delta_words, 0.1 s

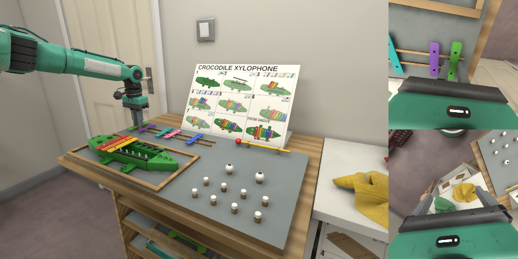R 317 55 214, 0 100 0, -57 0 82, 110. L -252 300 863, 0 100 0, -82 0 57, 21. Base. Camera 336, -1 36 93, 100 4 0

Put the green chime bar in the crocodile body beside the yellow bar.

R right 0 L up 8 close 21 B500500500
